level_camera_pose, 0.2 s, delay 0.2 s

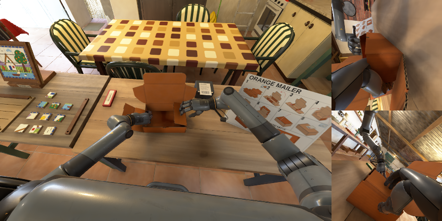R 117 579 392, -53 85 7, -85 -53 0, 49, tips 17 14 124, 26 79 124, 6 79 124, -16 80 121. L -123 645 417, 2 66 75, -100 1 2, 0, tips 15 -38 123, 24 -52 125, 6 -52 124, -13 -52 121. Base. Head 6 54. Camera 669, 0 81 58, 100 0 0
R529645348447585507415447500049t500500500i500500500m500500500r500500500 L469661354502566575400501502000t500500500i500500500m500500500r500500500 B500500500 E500500

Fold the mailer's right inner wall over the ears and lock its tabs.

R525648349455588514410456495049i500501501m500499500r500501500 L468665354502565576400501502000t506472486i498521490m500509496r500504498
